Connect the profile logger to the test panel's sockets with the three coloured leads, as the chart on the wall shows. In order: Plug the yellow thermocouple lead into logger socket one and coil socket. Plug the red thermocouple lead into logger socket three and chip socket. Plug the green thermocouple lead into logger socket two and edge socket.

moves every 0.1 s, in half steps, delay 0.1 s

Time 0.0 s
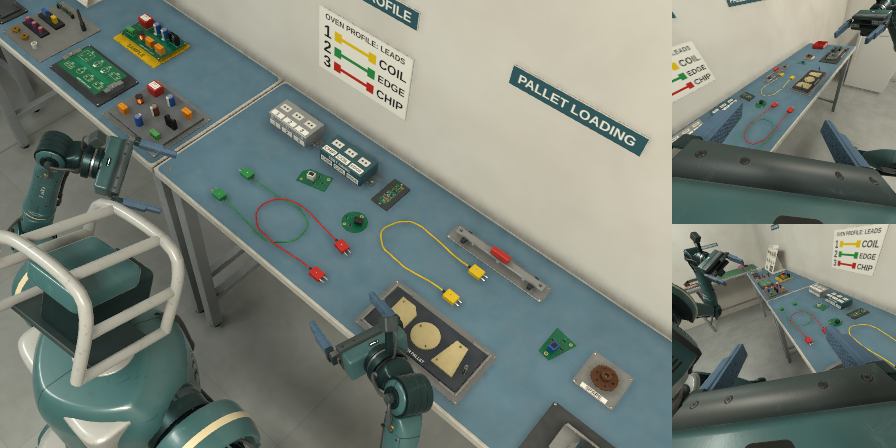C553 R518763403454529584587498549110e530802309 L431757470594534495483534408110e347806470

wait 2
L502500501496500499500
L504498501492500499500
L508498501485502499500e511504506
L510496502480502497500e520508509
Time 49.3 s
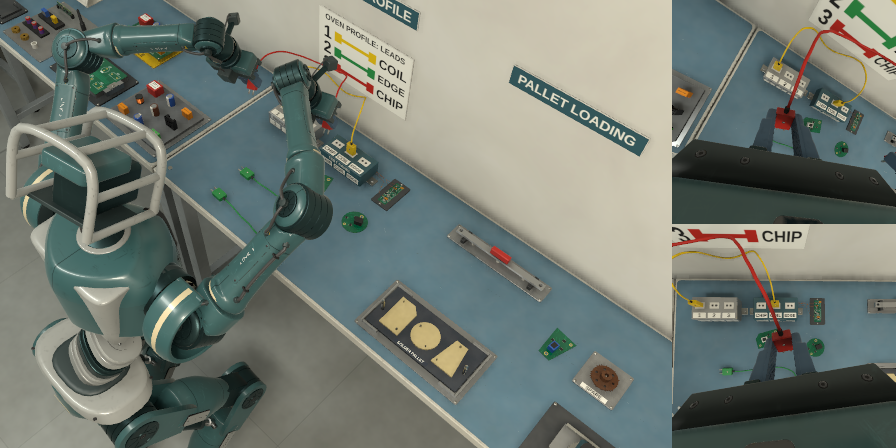C553 R511770530532588536585490448023e499733437 L466769563533587537587488452023e375736545

R552504574520516497500 L571502585522520497500
R544514567522514493500 L562508576520518497500
R534524557524512492500e493516525 L551516565521516495500
R521538542526510488500 L534526553522514491500
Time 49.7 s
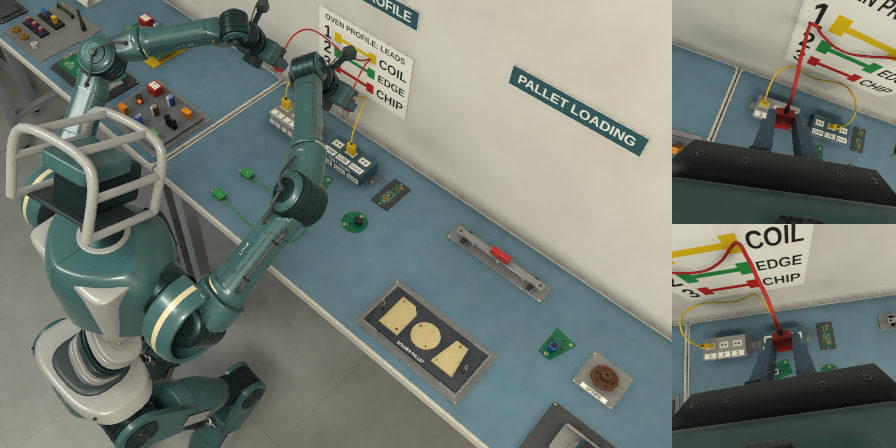C553 R522772545539581543577496437023e497739448 L481770580539580544579495439023e387742545

R508552531525506484500 L519538537521510489500
R496570518527504480500 L501550522520506486500
R485582505527502480500e515504488 L488560510520502486500
R477588498525500479500e523520496 L478566501518502485500
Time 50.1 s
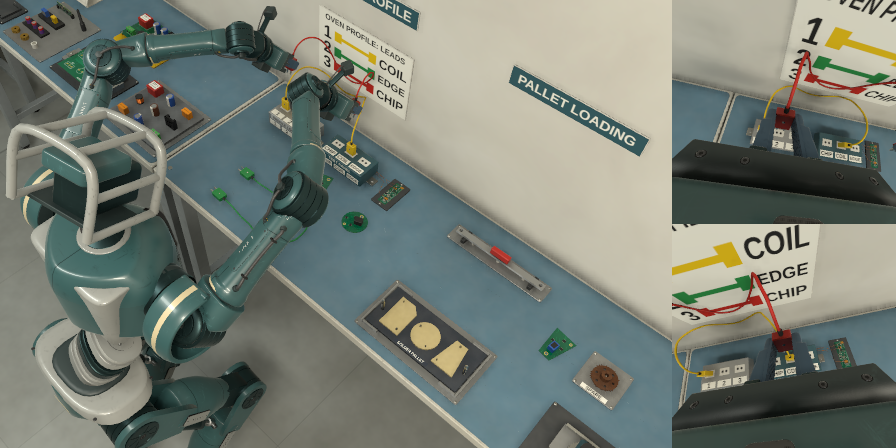C553 R524782552551567554573500432023e498740448 L485778589548570553574499433023e385746549

R475586499523498478500e529542508 L474566495516502485500
R475574510521498482500 L479556494514502486500e465514513
R478560520517500487500 L484540496510500491500
R483544528509500493500 L492518497
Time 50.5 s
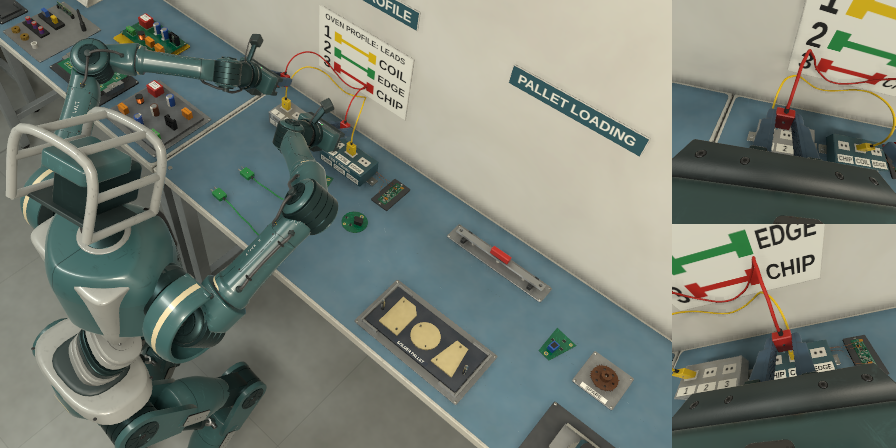C553 R519800553559550564574500432023e502746449 L480791588556557560573499432023e375750553

R488534534 L496506499501500498500
R493522531
R494516523
R496508511
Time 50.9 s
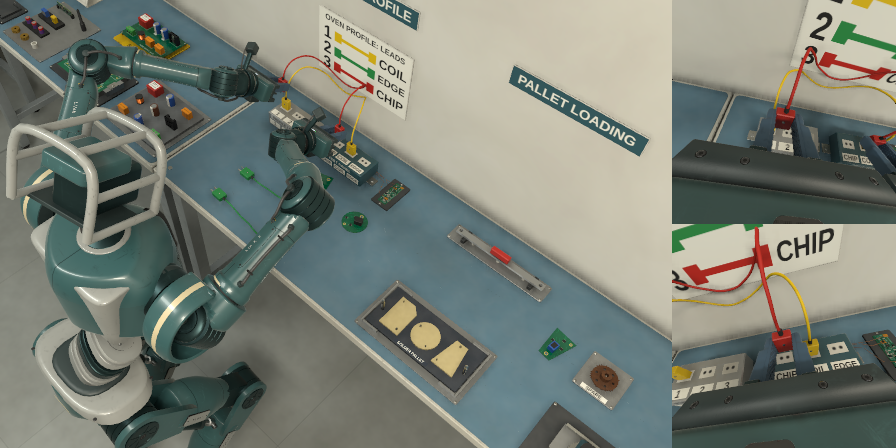C553 R516808560561545565573500432023e500753457 L479794588557555561573499432023e374751554

hold
L500500500
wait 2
R500504500
R501510503503500499500
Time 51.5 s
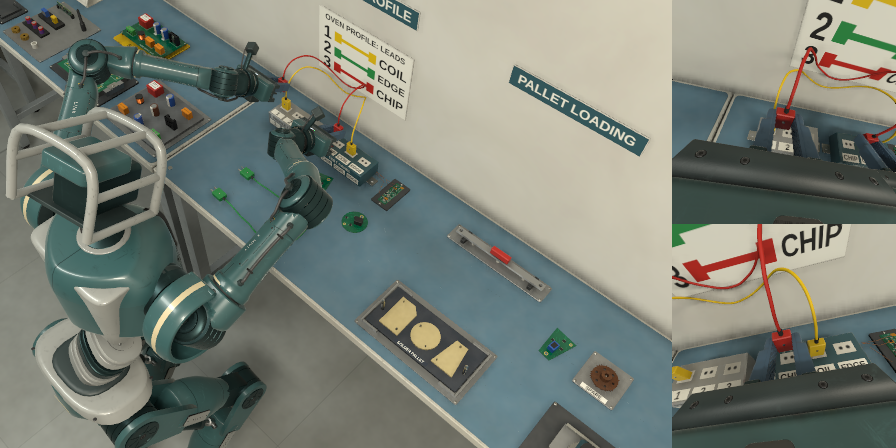C553 R516809560560545566573500432023e500754458 L479794588557555561573499432023e374751554

R501518504
R499522504502500501500
R499522502
R500518500
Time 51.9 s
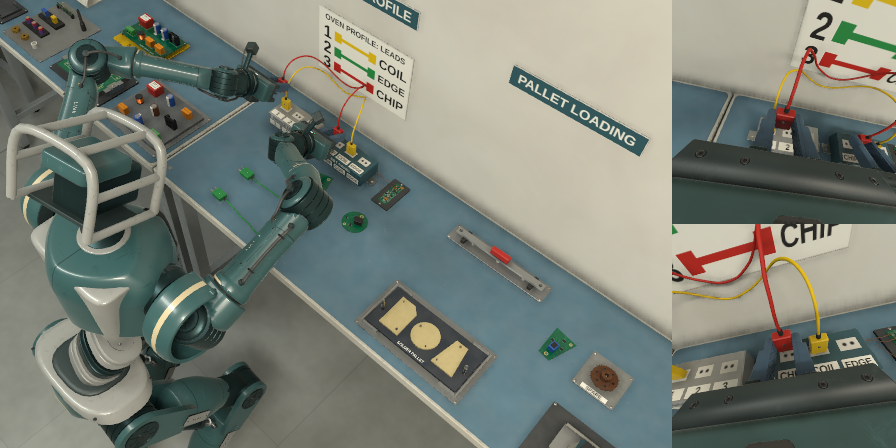C553 R516813561561544566573501432023e500757459 L479794588557555561573499432023e374751554

R500516500
R500516500
R500520500
R501528503497498501500e500510506
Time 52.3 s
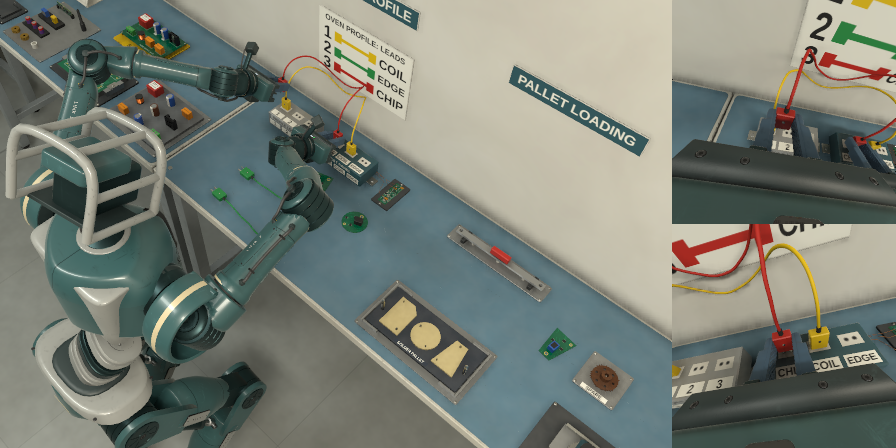C553 R516816561561544566573501432023e500758460 L479794588557555561573499432023e374751554

R502538505496498505500e498514510
R502544505 L501502503
R504548506494500506500
R504548506
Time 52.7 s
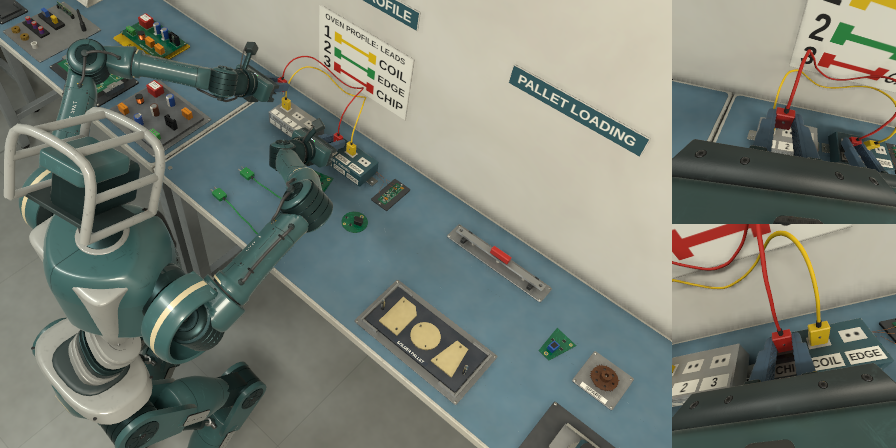C553 R516818561561544566573502432023e500759460 L479793587557555561573499432023e374750554

hold
hold
R502534505494498506500
R501520503494498504500
R499508502497498503500
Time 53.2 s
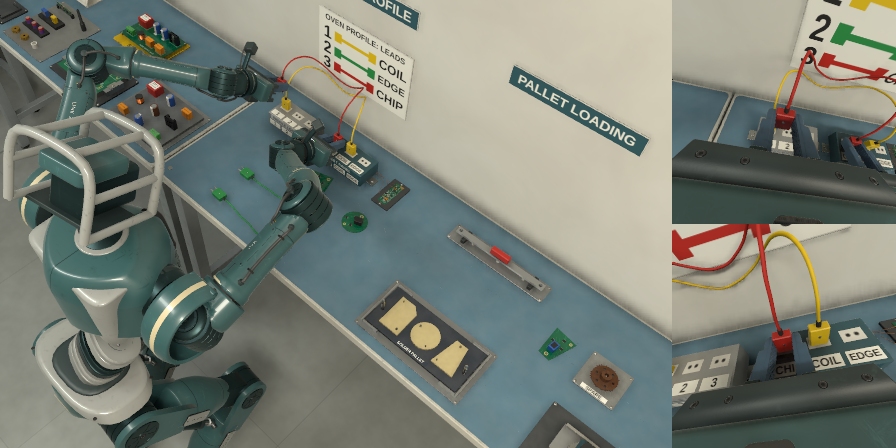C553 R516818561561544566573502432023e500760461 L479793587557555561573499432023e374751554

R499496502497498501500
R499494502
R499494502500500500500
R499498502
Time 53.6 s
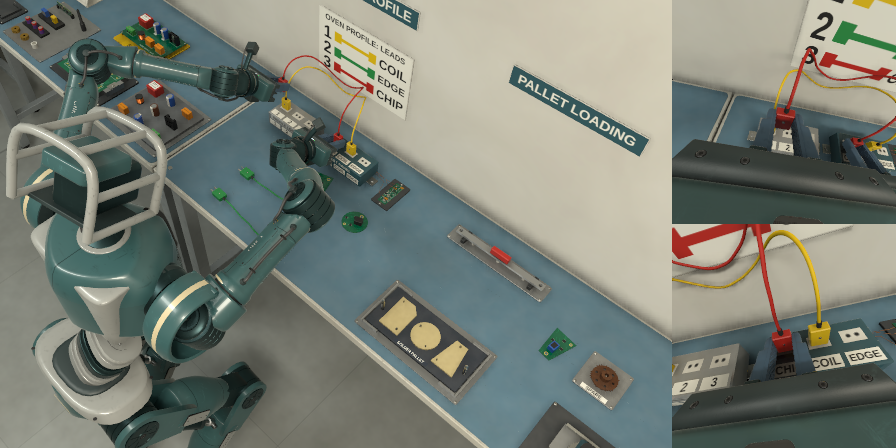C553 R516818561560545566574501432023e501759460 L479794588557555561573499432023e374751554

R499502502
hold
hold
hold
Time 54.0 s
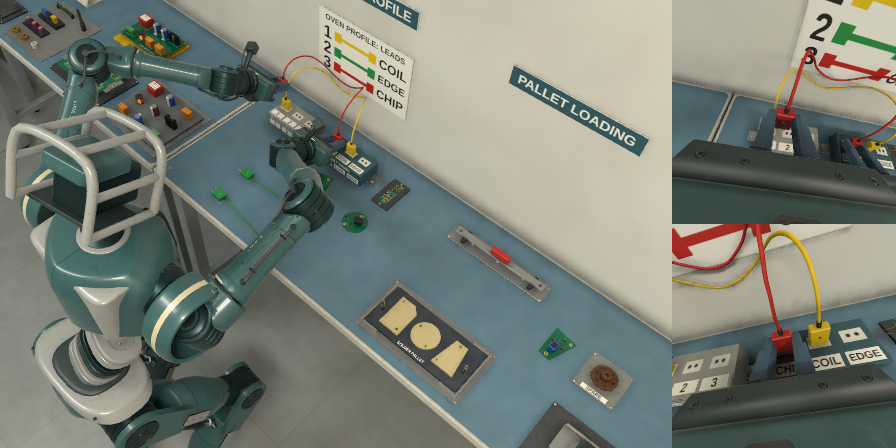C553 R516818561560545566573501432023e501760460 L479793588557555561573499432023e374751554

R499502502500498500514
hold
hold
hold
hold
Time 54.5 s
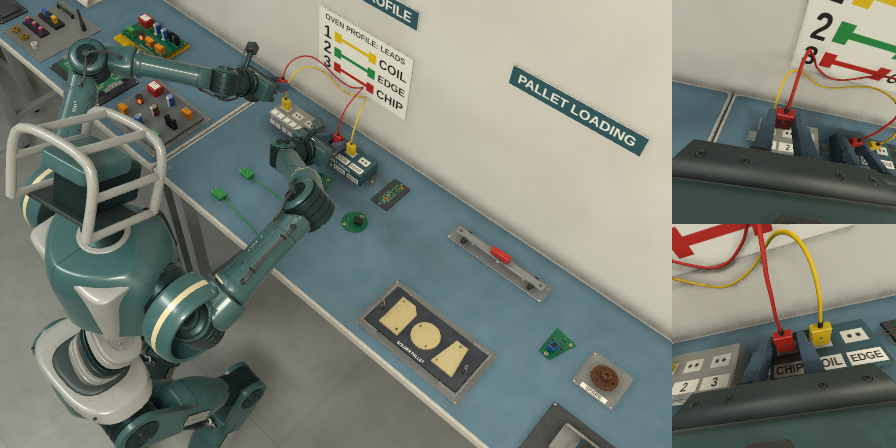C553 R516818561560545566574501433037e501760460 L479794588557555561573499432023e374751554

hold
R495496492
R484488479e497478490
R471476462 L506502494503500499500
R462468446 L516506485506500496500
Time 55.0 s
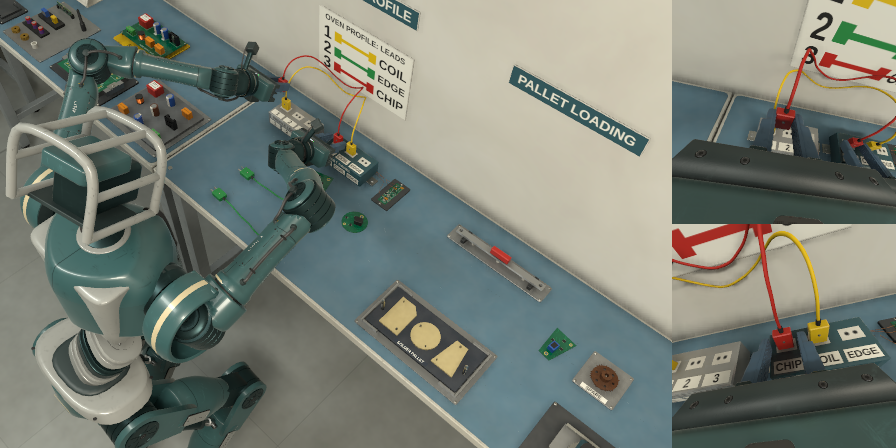C553 R514817559560545567574501433037e501758459 L479794588557555561573499432023e374751554

R467462426499502502500 L532514469506500494500
R481460412e518448438 L548522456510500491500
R495460402e523448425 L554526452512500490500
R505460398e527456414 L552530457510500491500
